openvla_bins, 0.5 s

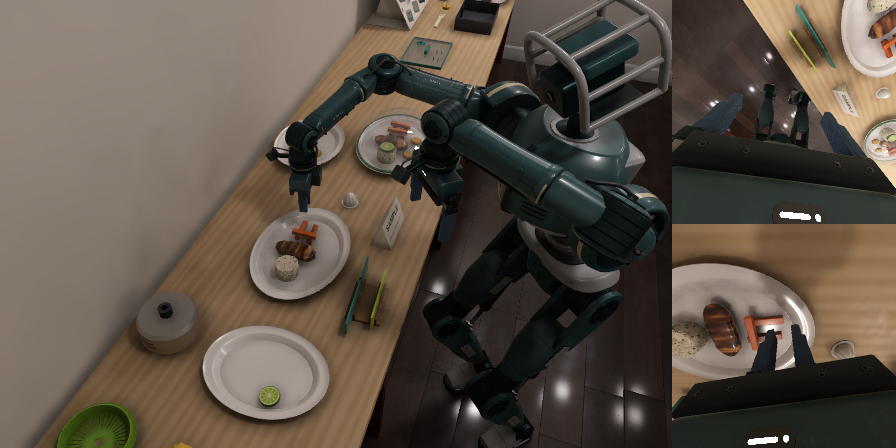R -81 -53 1449, 0 72 69, 18 -68 71, 22. L 179 -19 1066, 0 72 69, -33 -65 68, 110. Base. Camera 1039, 0 -72 -69

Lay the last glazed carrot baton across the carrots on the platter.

129 66 190 129 74 76 50 128 128 128 128 128 128 255 128 128 128
